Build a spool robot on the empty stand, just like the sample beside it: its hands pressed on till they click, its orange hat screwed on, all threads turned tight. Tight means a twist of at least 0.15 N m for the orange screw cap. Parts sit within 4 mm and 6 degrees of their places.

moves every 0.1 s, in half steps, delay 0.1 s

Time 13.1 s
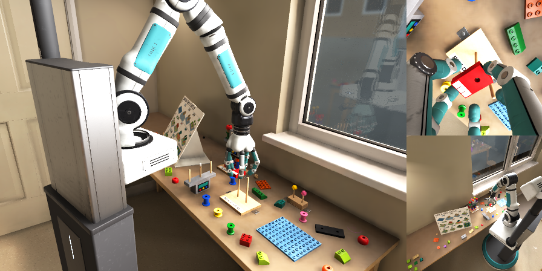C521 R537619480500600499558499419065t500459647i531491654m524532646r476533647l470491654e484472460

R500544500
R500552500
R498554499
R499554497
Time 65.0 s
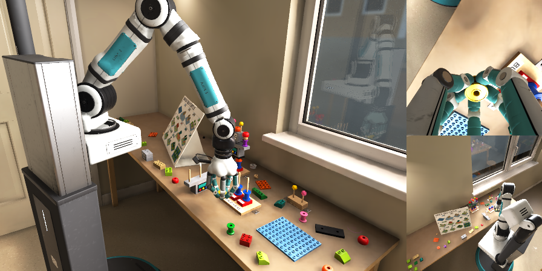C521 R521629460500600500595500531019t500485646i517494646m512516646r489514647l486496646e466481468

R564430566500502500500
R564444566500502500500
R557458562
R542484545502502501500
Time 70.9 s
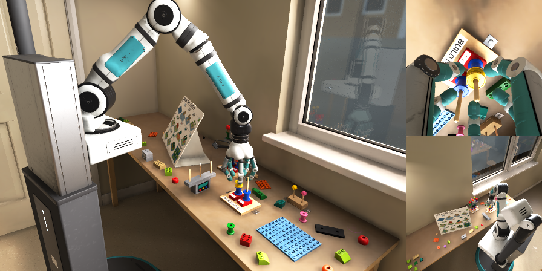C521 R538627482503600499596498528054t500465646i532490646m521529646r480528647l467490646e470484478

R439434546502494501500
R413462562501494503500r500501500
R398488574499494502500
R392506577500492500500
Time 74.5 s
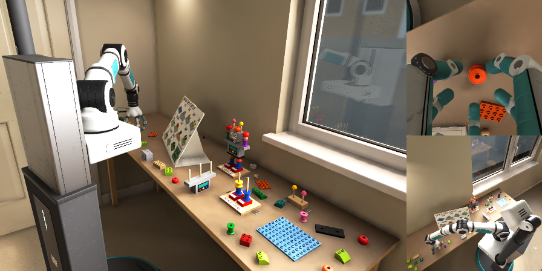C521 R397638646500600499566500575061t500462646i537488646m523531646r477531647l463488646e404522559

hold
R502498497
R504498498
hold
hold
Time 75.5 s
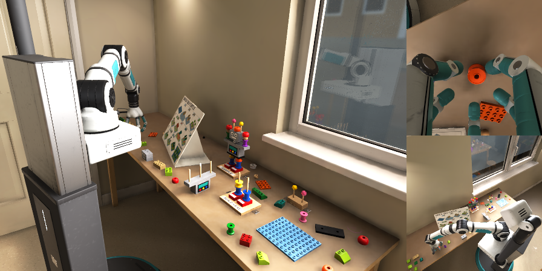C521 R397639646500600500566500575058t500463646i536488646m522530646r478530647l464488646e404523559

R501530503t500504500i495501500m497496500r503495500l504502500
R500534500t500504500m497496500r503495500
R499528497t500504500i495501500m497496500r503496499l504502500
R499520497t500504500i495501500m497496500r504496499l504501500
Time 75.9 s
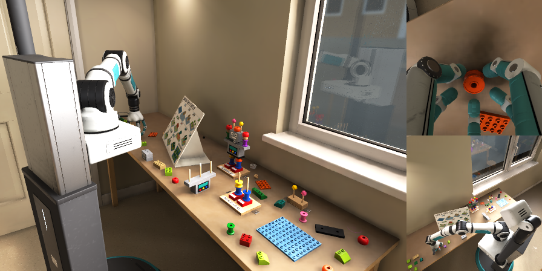C521 R397646647500600499566500575046t500468646i531490647m518525647r482525647l469490646e404529561

Rt500504500i495502500m497496500r503496500l504501500
Rt500504500i495502500m497496500l504501500
R501500496t500504500i496502500m497496500r502496500l504501500
Rt500504500i495502500m497496500r503496500l504501500
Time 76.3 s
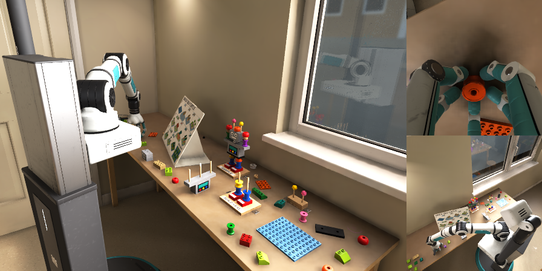C521 R397649647500600500566500575035t500474646i525492647m515520647r486520647l473491646e404531561

Rt500504500i495502500m497496500r503496500l504501500
Rt500504500i495501500m497496500r503496500l504501500
Rt500504500i495501500m497496500r503496500l504502500
Rt500504500i495502500m497496500r503496500l504502500
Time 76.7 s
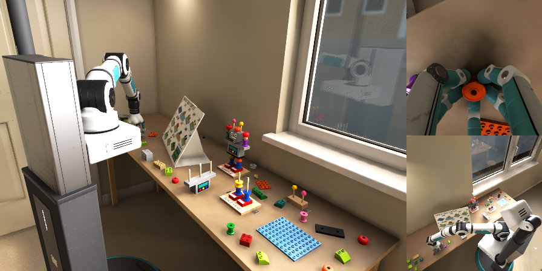C521 R397649647500600500566500575024t500479646i519494647m511516647r489516647l478493646e404531561

R501500496t500499500i500500499m500499500r500500499l504502500
Ri500500499r500500499l505501500
Rl505501500
Rt500504498i495502498m496496497r503496498l504501498
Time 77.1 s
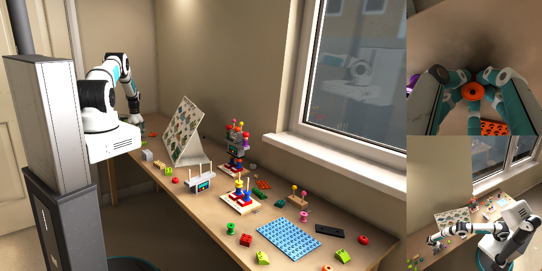C521 R397649647500600500566500575022t500479647i518494646m510514647r489515646l481494647e404531561

R501496496t500510495i486504493m491488492r508489493l512503492
R501478496t500516492i478507487m486482487r513483488l519506487
R507454490t500514493i481506489m489484489r511485489l518505489
R526432464t500510496i485504492m491487492r509488492l515504492
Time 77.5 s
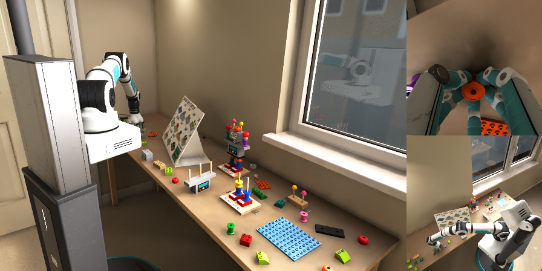C521 R397648647500600500566500575018t500481646i517495646m509512646r491513646l483495646e404530561

R546424437m491487491l514504492
R563436415500498500500t500510495i484505491m490486491r510487491l515504492
R573456400t500512493i481506489m489485489r511485489l518505489
R577472395t500514492i479506487m488483487r512483487l520506487
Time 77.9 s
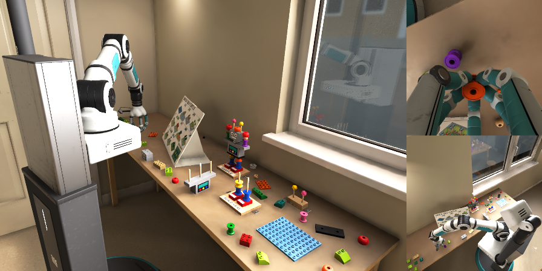C521 R407634635500600500565500576018t500481646i517495646m509512646r491513646l483495646e408509553

R578478393m487482486r513482486
R581482393t500514492
R581482393
R578484393498498499500
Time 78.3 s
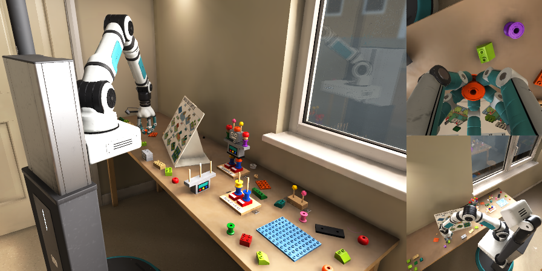C521 R424629612500600500565500576017t500481646i517495646m509512646r490513646l483495646e417492541

R578484393
R579484394
R579482394
R578482393
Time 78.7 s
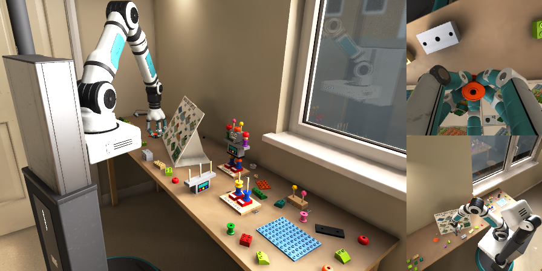C521 R441626589500600500564500576017t500481646i517495646m509512646r490513646l483495646e425481529

R578482393498498499500
R579484394
R579484394
R581484395
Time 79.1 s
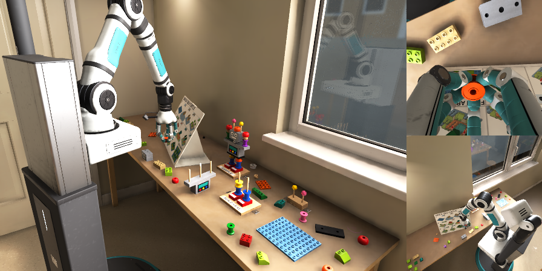C521 R458622566500600500564500577017t500481646i517495646m509512646r490513646l483495646e432474516

R583482396498498499500
R584482395
R586484396
R586484399
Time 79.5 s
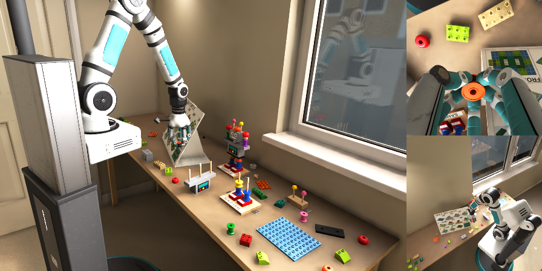C521 R476619543500600500563500578017t500481646i517495646m509512646r490513646l483495646e438470503

R588482400498498499500
R589482401
R591484402
R594484404m488482486l520506488
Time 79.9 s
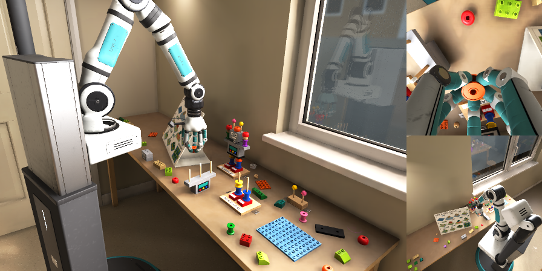C521 R493616523499600500562500578017t500481646i517495646m509512646r490513646l482495646e443470493

R596484405498498499500
R598484409
R601484413
R604482415
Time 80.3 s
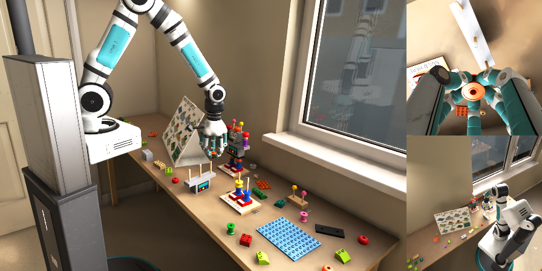C521 R515612500499600500562500579017t500481646i517495646m509512646r491513646l482495646e451472485

R602484414
R598488416t499515491r512481485
R591494424
R568508444499498497500
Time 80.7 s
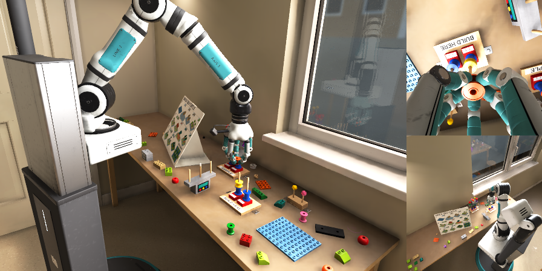C521 R535609484499600500562500579017t500481646i517495646m509512646r491513646l482495646e462478477

R539520466t499512493i482504490m489485489r511484488l517504491
R514516486t499514492i480505488m488483487r512482486l519505489
R502504497t499510494i485503492m492487491r509486490l513503493
Rt499510494
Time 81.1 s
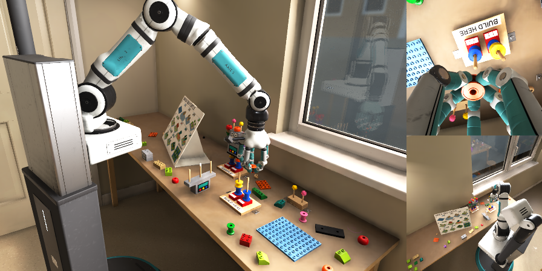C521 R548612473500600500561500579017t500481646i516495646m509512646r490513646l482495646e470484474

Rt499510494
R497498501t499511494i485504492m492488492
hold
R496498502
hold
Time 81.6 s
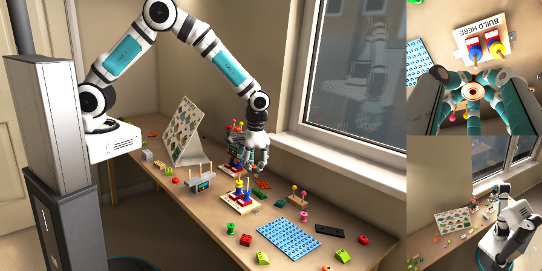C521 R548612473500600500561500579018t500481646i516494646m509512646r490513646l482495646e470484474

hold
R497498501t499511494l514502493
Rt499511494i486505492
Rt499511494
R494500498t499511494
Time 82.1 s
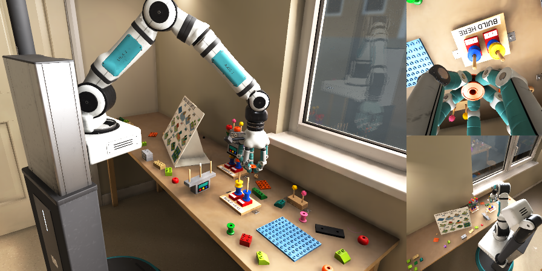C521 R548612474500600500561500579018t500481646i516494646m509512646r490512646l482495646e469484474

R487506498t499511494
R485512497501500498500t499511494
R485518497t499511494
R487520498t499511494
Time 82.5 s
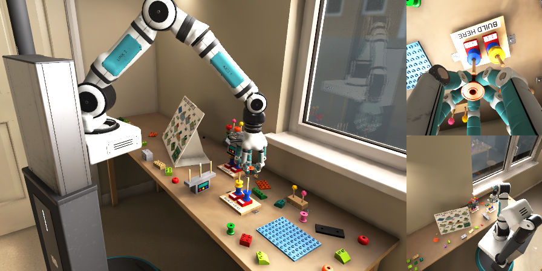C521 R546614473501600500561499579018t500481646i516495646m509512646r490512646l482495646e469484474

R493518500t498511494i486504493l513502494
R496514499t498511494m492489493
R498510499t498511494
R498508499t498512494
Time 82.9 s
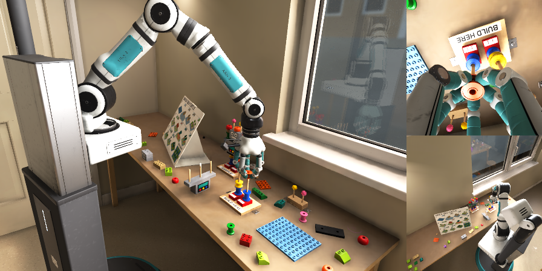C521 R545619473501600500561499579017t500481646i516494646m509512646r490512646l482495646e470485474

R498508499t498512494r510486490
R498506499t498512494
R496504499t498513493i484505491m491487491r511484488l516503492
Rt498511494i486504493m493489493r510485490l513502494
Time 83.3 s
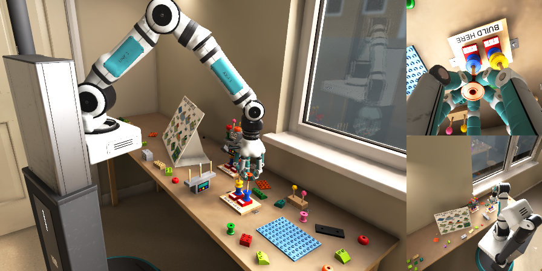C521 R545620473501600500561499579017t500481646i516495646m509512646r490513646l482495646e472486474

Rt498512494i485504492m492488492r511484489l514502493
Rt498513492i483505490m491486490r512483487l517503491
R497504498t498516491i480506488m489483487r514480484l520504489
R497516498t498516491
R496534499t498516491
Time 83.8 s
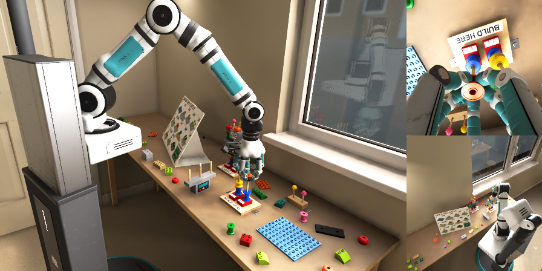C521 R545621473501600500561499579017t500481646i516495646m509512646r490513646l482495646e472486474

R497552501t498516491
R498554499t498516491
R497540498t498516491m489483488
R496520499t498513492i483505490m491486490r512483486l516502491
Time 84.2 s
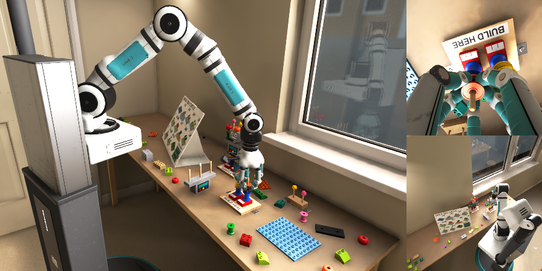C521 R545631473501600500561499579017t500481646i516495646m509512646r490513646l482495646e477492474

R496506499t498512494i485504492m492488492r511484488l514502493
Rt498513492i483505490m491486490r512483486l516502491
Rt498515492i481505489m490484489r513481485l518503491
Rt498516491i480506488m489483488r514480484l519503490
Rt499508496i489503495m494491495r507489493l510502496
R497500498t500499500i500501500m500500501r501500500l501500500
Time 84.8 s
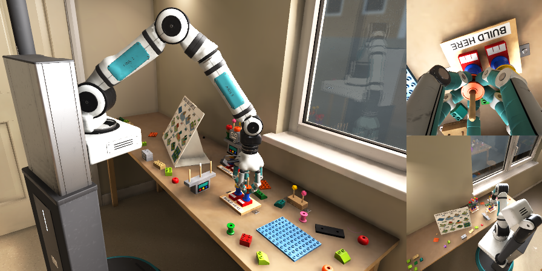C521 R545634473501600500561499579017t500481646i516495646m509512646r490513646l482495646e478493474

Ri501500500m500501500r500501500l499500500
R497500501m501501500r499501500
Rt500500499i501499499l499499499
Rt500499500i501499500m501501500r499500500l499499500
R498498499t500495500i505498500m503504499r497504499l495498500
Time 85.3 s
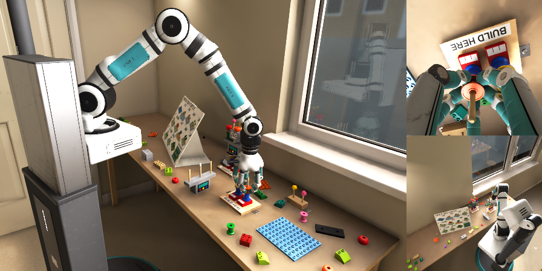C521 R545634473501600500561499579021t500479646i517495646m509514647r489514647l480495646e478493474

Rt500490500i509497500m508511499r493510499l490496500
Rl492497500
Rt500496501i506498501m505506501r496506501l496498501
Ri504499501m502503501r499503501l499499501
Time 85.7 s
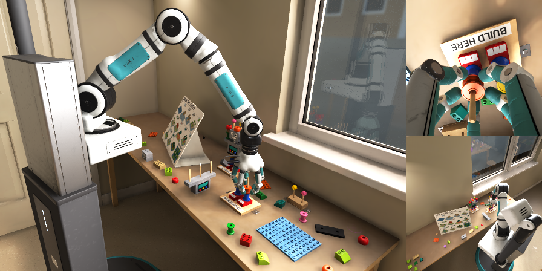C521 R545634473501600500561499579039t500471646i524492646m515521646r484521646l473492646e478493474

R497484501t500497501i506498501m503503501r498504501l496498501
R497464501t500493500i508497500m505506500r496506500l493498500
R498442499t500490500i510497500m506508500r494508500l490497500
R498426499t500489500i511496500m507509500r494509500l489497500
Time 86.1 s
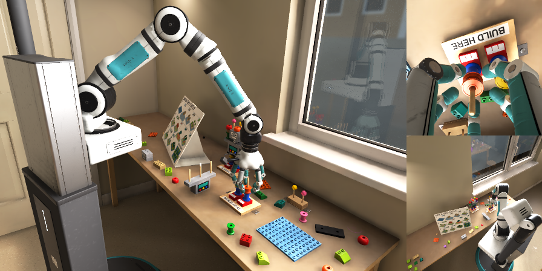C521 R545631473501600500561499579049t500467647i531490647m519526647r481526647l469490647e477491474

R505426489500496500500t500489500i511496500m507510500r493510500l489496500
R516440472500490500500t500489500i512496500m507510500r493510500l489496500
R536468457500484500500t500489500i512497500m507510500r493510500l489496500
R553500449499478502500t500489500i512497500m507510500r493510500l489496500
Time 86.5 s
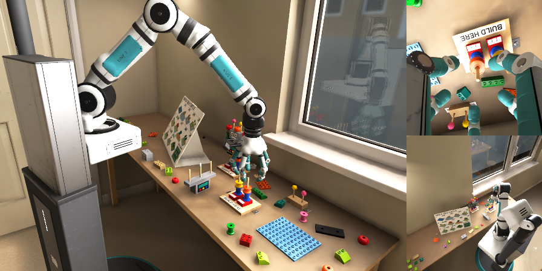C521 R547616470501600500558499581076t500454647i543486647m527537647r473537647l457486647e470485473

R572520464499476502500t500490500i510497500m506509500r494509500l490497500
R588526494500476500500
R578522513500480500500
R554514519500486500500m501501500
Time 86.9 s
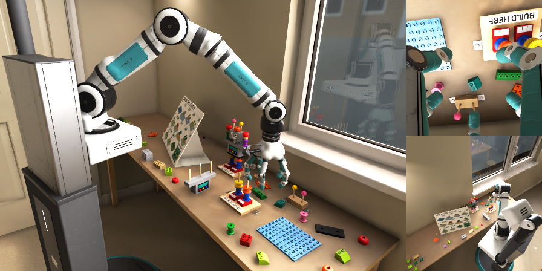C521 R562619463500600500543500590101t500441647i555482647m534547647r466547647l445482647e480496470

R527504513
hold
R497498501
hold
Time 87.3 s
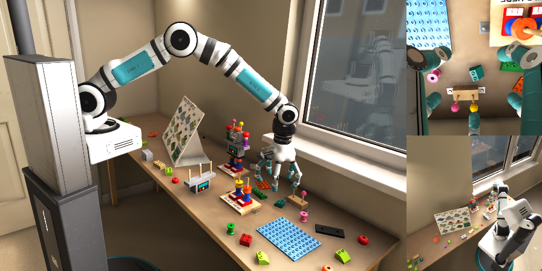C521 R570621466500600500537500593103t500440647i557482647m535548647r465548647l444482647e485502471

hold
B499495500
B498485500
B496471501
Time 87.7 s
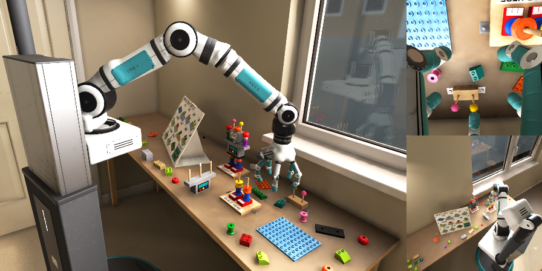C521 R570621466500600500538500593103t500440647i557482647m535548647r465548647l444482647e485502470

B494460501
B493453501
B493451501
B493452501
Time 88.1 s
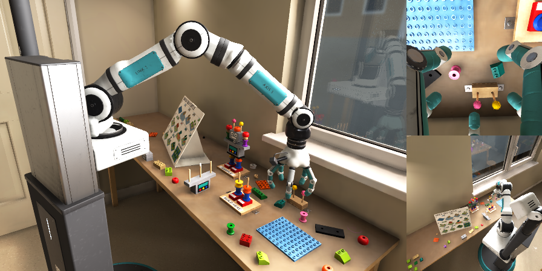C521 R581621454500600500537500593103t500440647i557482647m535548647r465548647l444482647e496502458

B494458501
B495468500
B497481500
hold
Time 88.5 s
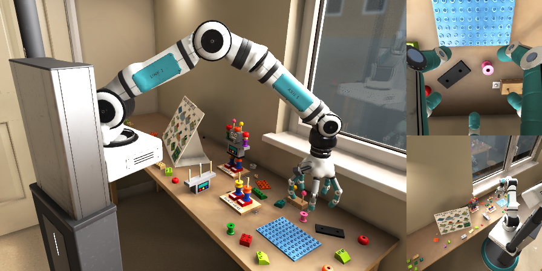C521 R593621441500600500537500593103t500440647i557482647m535548647r465548647l444482647e508502444

hold
hold
hold
hold
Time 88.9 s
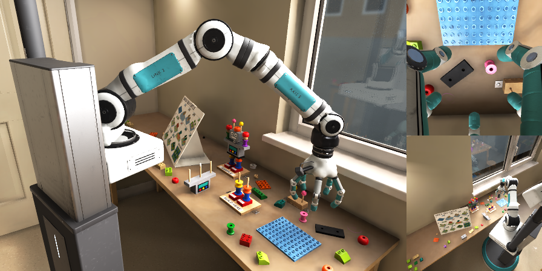C521 R594621440500600500537500593103t500440647i557482647m535548647r465548647l444482647e509502443

hold
hold
hold
R513510499500498500500
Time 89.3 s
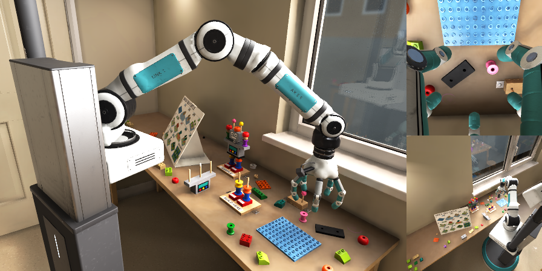C521 R594621439500600500537500593103t500440647i557482647m535548647r465548647l444482647e509502443

R531526494500496500500
R552546491500494500500
R562554491500492500500
R553548492498494499500
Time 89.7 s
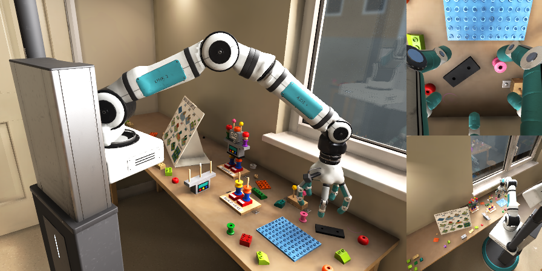C521 R601627438500600500535500594103t500440647i557482647m535548647r465548647l444482647e514512442

R538532494499496497500
R518514498
hold
R497496501
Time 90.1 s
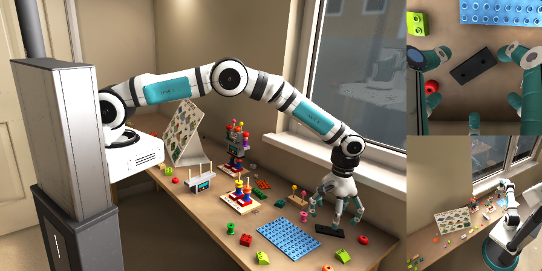C521 R610635437499600500531500595103t500440647i557482647m535548647r465548647l444482647e519526442

hold
hold
hold
R499512502
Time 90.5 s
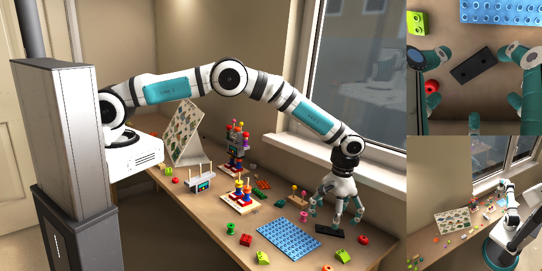C521 R610635437500600500531500595103t500440647i557482647m535548647r465548647l444482647e519526442

R499526502
R499540502
R497546501
R497542501
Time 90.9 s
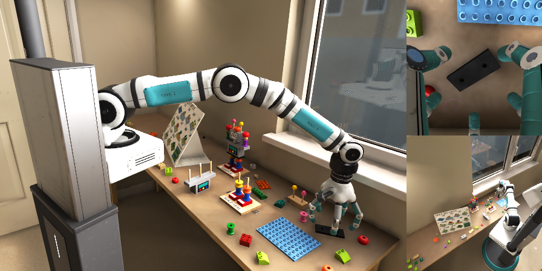C521 R610642437500600500531500595103t500440647i557482647m535548647r465548647l444482647e520530442

R498534499
R498522499
R497512501
hold
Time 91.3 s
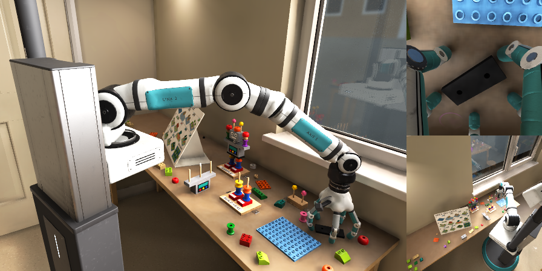C521 R610649437500600500531500595103t500440647i557482647m535548647r465548647l444482647e522536442

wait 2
R498500499t500501500i498500500m499499500r501498500l501501500
Rt500504500i495501500m497496500r503496500l505502500
Rt500508500i492502500m495493500r505493500l508503500
Rt500510500i489503500m493491500r506491500l511504500
